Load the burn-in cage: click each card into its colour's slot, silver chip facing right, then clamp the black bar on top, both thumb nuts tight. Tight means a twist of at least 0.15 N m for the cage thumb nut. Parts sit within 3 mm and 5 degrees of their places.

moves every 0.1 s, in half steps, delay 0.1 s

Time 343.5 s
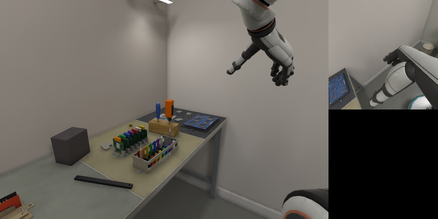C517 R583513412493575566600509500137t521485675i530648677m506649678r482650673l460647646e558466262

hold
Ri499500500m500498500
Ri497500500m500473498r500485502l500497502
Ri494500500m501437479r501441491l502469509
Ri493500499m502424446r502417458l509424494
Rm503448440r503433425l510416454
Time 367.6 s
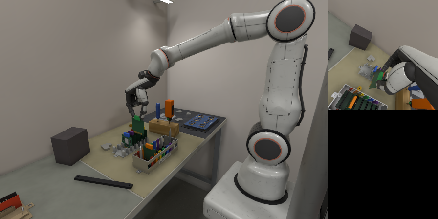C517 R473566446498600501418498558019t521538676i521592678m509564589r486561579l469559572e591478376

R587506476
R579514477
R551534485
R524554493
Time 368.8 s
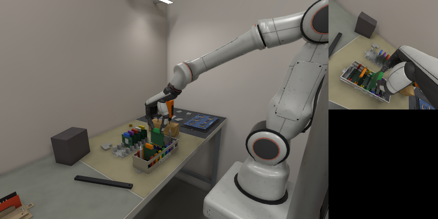C517 R492580441500600500418500558019t521538676i521592678m509564589r486561579l469559572e599479369

R500528500
R502536501
R503542500
R501538498
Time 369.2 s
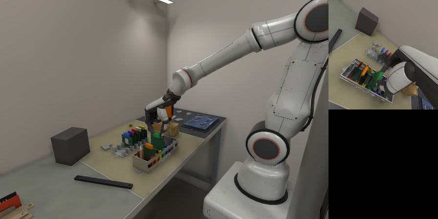C517 R491588441501600501418500558019t521538676i521592678m509564589r486561579l469559572e596479372

R500526500t501512498i502489498
R503514500t500504499i500496499
Rt500499500i500500499
Rt500498500i500501500
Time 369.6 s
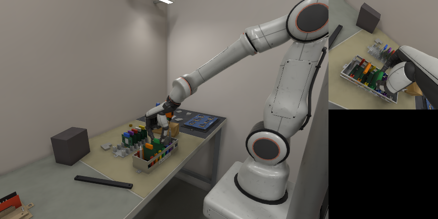C517 R491593441500600501418500558020t521538676i521593678m509564589r486561579l469559572e595478373

Rt500498500i500501500
Rt500498500i500502500
Rt500496500i500504500
Rt500498500
Ri500503500m500498505r500499502l500499502
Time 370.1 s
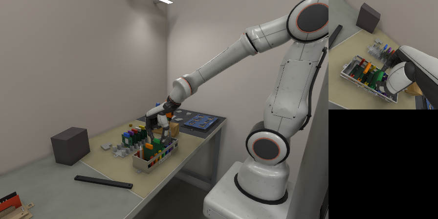C517 R491593441500600501418500558026t521534676i521598678m509564589r486561579l469559572e595478373

Rt500499500m500499508r500497509l501497508
R500496500m500499508r500498506l500499506
R499484502m499500509r500496506l500499503
R496474505m499502505r500497505l501500502
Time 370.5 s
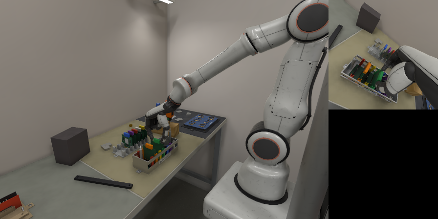C517 R491592441500600501418500558027t521533676i521600678m509563597r486559586l469557579e595478372

R485476511m500500503l501500503
R475486518m500500503r500500503l501500502
R472496521r500501502l500500502
R478502518m500500503r500501502l500500502
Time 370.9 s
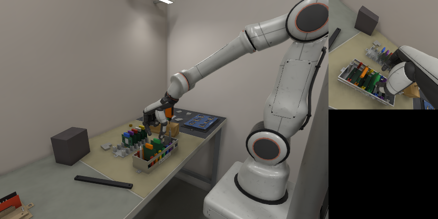C517 R487588444500600501418500558027t521533676i521600678m509562603r486556592l469557581e591478375

R488508508r500501502l500500502
R495516503m500499502
R500526500l501499501
R503534500
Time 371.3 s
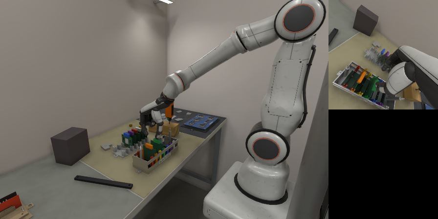C517 R484590446500600501418500558028t521532676i521600678m509562605r486557594l469557583e588478377

R504536498l501499501
Rt501502501
Rt501502501
R506534499t502502502
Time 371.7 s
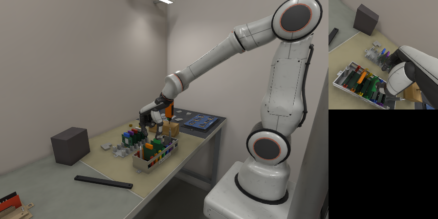C517 R484591445502600499418502558028t520532676i521600678m509561606r486557594l470555584e587478378

R506530499t502502502
R506512499
R503492500t502502501
R491464505
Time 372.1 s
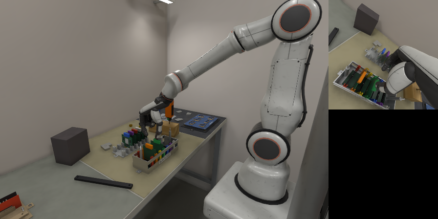C517 R485590445502600499418503558026t521534677i521600678m509561606r486557594l470555584e588478377

R474440512
R450456523t499499499
R428488534
R416506539
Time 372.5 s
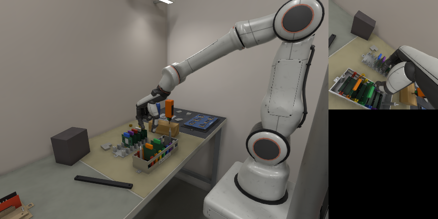C517 R477582449501600501418500558026t522534677i521600678m509561606r486557594l470555584e583478381

R414508538500500503500
R420510535
R426512533500502503500
R442514527
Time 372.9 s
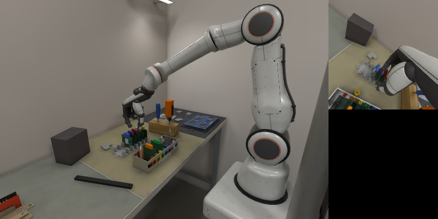C517 R458584457501600500418501558027t521533677i521600678m509561606r486557594l470555584e567481391

R461516519
R482508509
hold
hold
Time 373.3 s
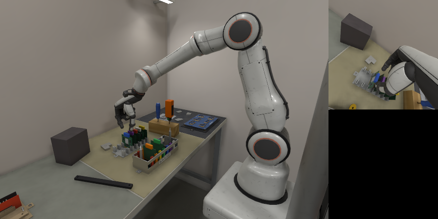C517 R451587461501600500419501558027t521533677i521600678m509561606r486557594l470555584e561483394

hold
R503512500
R503524500502500501500
R503528500
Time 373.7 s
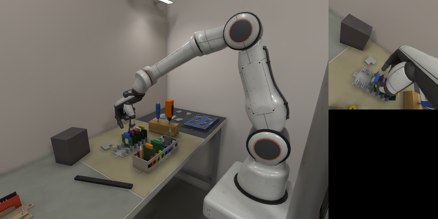C517 R451588461500600500419500558027t521533677i521600678m509561606r486557594l470555584e561483395

R503524500t500503500i500498500
R503520500t500505500i500492500
R503516500t500505500i500490500
R503508500t500505500i500495500
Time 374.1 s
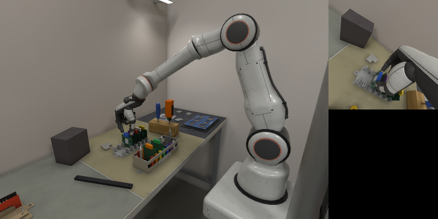C517 R451594461500600501419499558021t522537677i521596678m509561606r486557594l470555584e559483396

Rt499500500i500499500
Rt500505499i501494499m500500499r500500499l500500499
Rt501510497i502487497m500500496r500500496l500500496
Rt501514496i502484495m500499495l501500496
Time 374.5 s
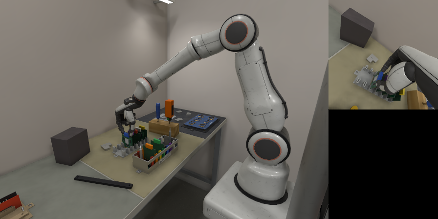C517 R451594461499600501419499558018t521539676i522594678m509561604r486557592l470556583e559484396

Rm500500495r500500496l501501496
R504496498t501515497i502485496m500500495r500500496l501501496
R504478498m500500495r500500496
R503456500m500500496r500501496l500501497
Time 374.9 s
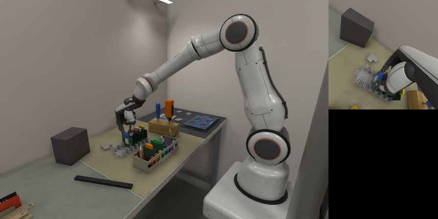C517 R451593461500600501419499558017t521539676i522592678m509561597r486557587l470557578e560483395

R502434501m500500496r500501496l500501497
R502422501m500500496r499501496l500501497
R500410500m500500496r499501496l500501497
R504406498499502502500
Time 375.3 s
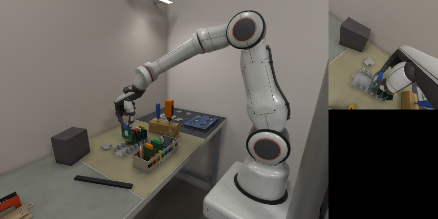C517 R451577461499600501419499558017t521539677i522592678m510561592r486558582l470558574e565481392

R514422496499518504500m500502498r500502498l500501498
R526442493499538507500
R532468490499548507500
R533490491499550507500m500501499r499502499
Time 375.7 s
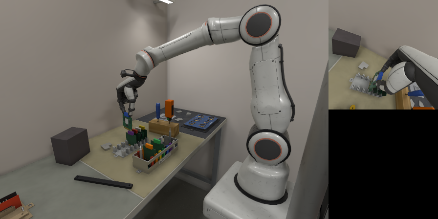C517 R455564459494600501435496576018t521539677i522592678m510563590r486560580l469559572e572479387

R533502491501552508500
R537502489501558508500
R541500487500562510500
R543500486498568512500
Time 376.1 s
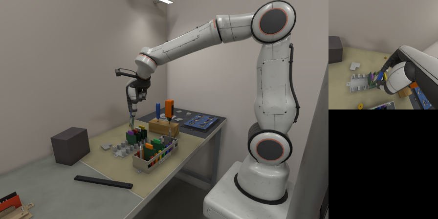C517 R462564457486599504473492596018t521539677i522592678m509564589r485561579l469559572e577478383

R545502486498574512500
R547502484497578510500
R545502486494578511500
R544502487490576512500
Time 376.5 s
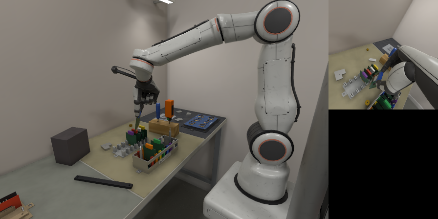C517 R472564454479597511530496595018t521539677i522592678m509564589r485561579l469559572e575478383

R545502486489578514500
R545502486487580513500
R543504486485580511500
R541504487484578510500
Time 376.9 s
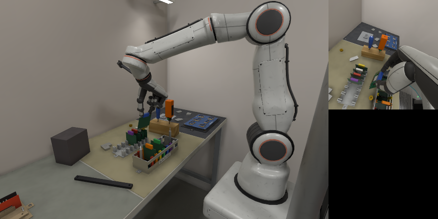C517 R481564452475596516578510562018t521539677i522592678m509564589r485561579l469559572e570479384

R540502489482578509500
R535500490481578505500
R530502491479578501500
R529502493478580498500
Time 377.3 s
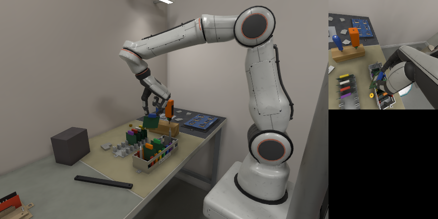C517 R489564449480596517598520506018t521539677i522592678m509564589r485561579l469559572e563481389

R528502494477578494500
R525506495475574492500t502515496
R521516497475568492500
R516534500479548491500
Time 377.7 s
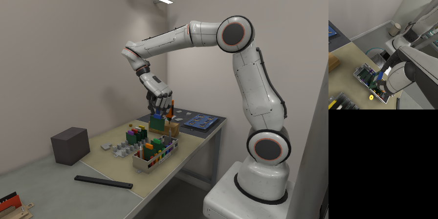C517 R494565448491599509586512451018t522539676i522593678m509564589r485561579l469559572e555486398

R507556501486522491500
R503562500492506491500
R503552500494500492500
R502532501
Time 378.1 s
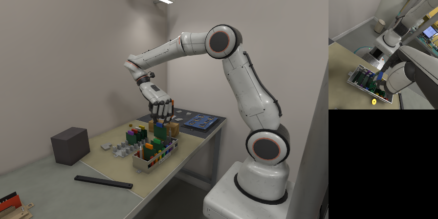C517 R495577447499600501581502442018t522539676i522593678m509564589r485561579l469559572e549490404

R503514500
R503502500500500500500
hold
hold
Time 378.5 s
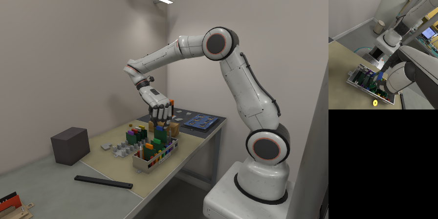C517 R495580447499600500581501442018t522539676i522593678m509564589r485561579l469559572e548491405

R503508497502498501500
R505518494
R505526494
R503528500
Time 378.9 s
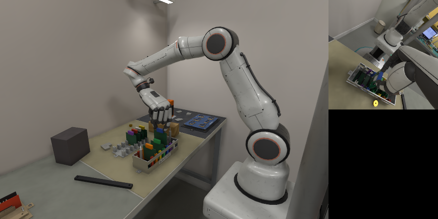C517 R496583447499600501582501443018t522539676i522593678m509564589r485561579l469559572e548491405

R503534500500500500500
R503538500
R501534498
R503526500t501511497i501489497
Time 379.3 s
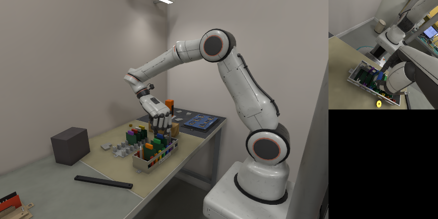C517 R495592447500600501582501443018t522539676i522593678m509564589r485561579l469559572e546492406

R503512500t500504499i500496499
Rt500499500i500501500
Rt500499500
Rt500498500i500502500
Rt500498500i500502500
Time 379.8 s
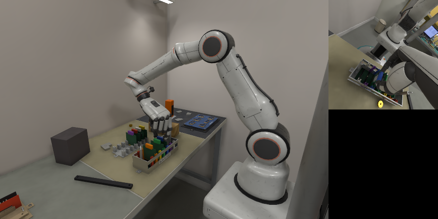C517 R496593447499600501582501443022t522536676i521595678m510564589r485561579l469559572e545492406

Rt500496500i500505500m500499503r500499502l500499502
Rm500499508
Rm500497510r500497508l500499506
Rm499499510r500498506l502496506
R503496500m499500507l501498507
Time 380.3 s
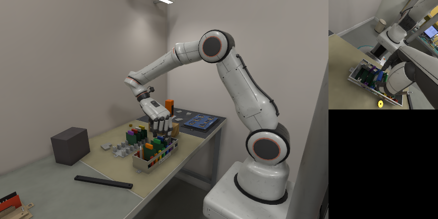C517 R496593447499600501582501443026t522533676i521600678m509561598r486558585l469558576e545492406

R504484498m500500503r500500503l501499506
R507474498m500500503r500500503
R519476490r500500503
R530486483m500501502r500500503l501500501
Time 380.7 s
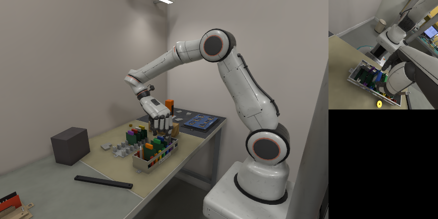C517 R496590446499600501582501443027t522533676i521600678m509561604r486558590l469555583e548490405

R532494480r500500503l501500501
R527502483
R516510490r500499502
R505516497
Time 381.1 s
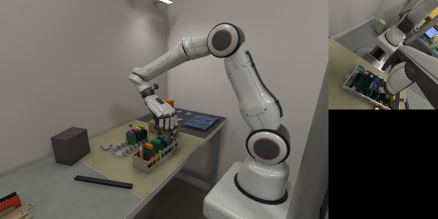C517 R502590443499600501582502443027t522533676i521600678m509562605r486558593l470555585e552488402

R503526500
R504534498t499500500
R504536498
Rt500498502
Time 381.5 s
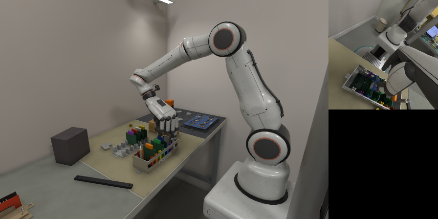C517 R502591443497600504582505442026t522534675i521600678m509562605r486557594l470555585e553487401

hold
R505532497t500497503
R505528497t500496502
R504510498
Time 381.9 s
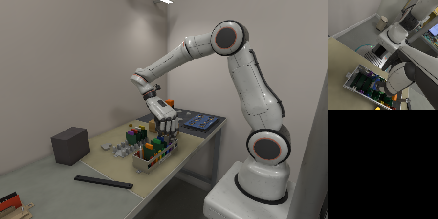C517 R502591443495600505582507443025t522535676i521600678m509562605r486557594l470555585e554487401

R503486500492498491500t499496502
R497458503497486495500t499496501
R492438504503470500500t500500499
R482452506510446503500t500502499
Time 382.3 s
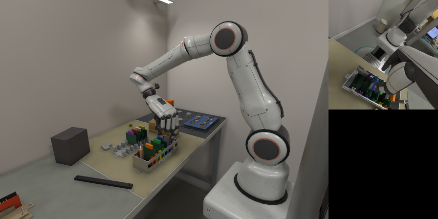C517 R502585443497600503586504449030t521530678i521600678m509562605r486557594l470555585e555486399

R477478509517424504500
R471492513519414505500
R469494516519410505500
R466496519520410504500
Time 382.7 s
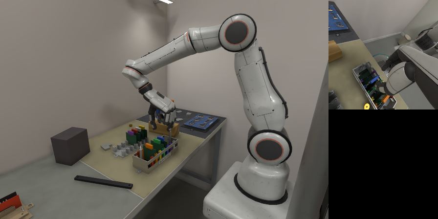C517 R495581446489599511599511504028t521532677i521600678m509562605r486557594l470555585e560482390

R462498521520412501500
R457500521518412497500
R455502523518412494500
R454502524518410491500
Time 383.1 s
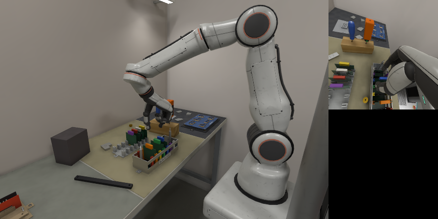C517 R486581451482597514575504566028t521532677i521600678m509562605r486557594l470555585e568480385

R455502523515412491500
R455502523512412492500
R457504524509412489500
R461502522506416489500
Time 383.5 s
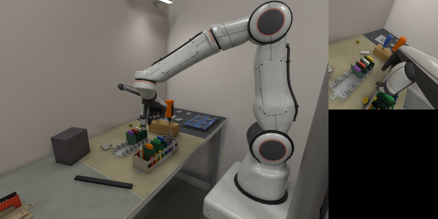C517 R476582456483598510517492598028t521532677i521600678m509562605r486557594l470555585e574479383

R465502520503424490500
R470500517502434491500
R473500514501446493500
R478498511499456494500
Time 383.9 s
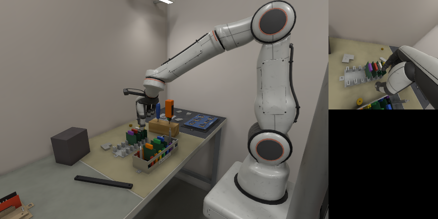C517 R468583460489599504463492593027t521533677i521600678m509562605r486557594l470555585e575479385

R481500510499460494500
R480500512499460494500
R479502513499460494500
R476500514501462496500
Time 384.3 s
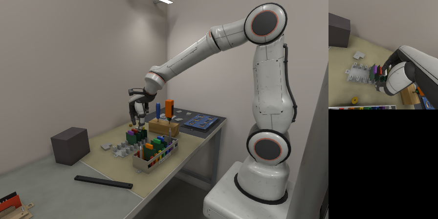C517 R464584462495600501436496577027t521533677i521600678m509562605r486557594l470555585e571479388

R474502515499464494500
R472504516499468494500
R469510516500482500500
R473510514
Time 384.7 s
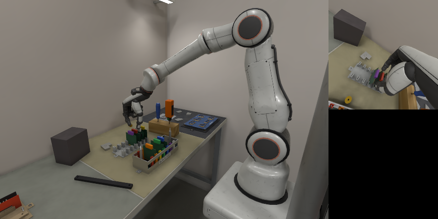C517 R458585465501600501419500559027t521533677i521600678m509562605r486557594l470555585e565482394

R485506509
hold
hold
R504508498500500500500
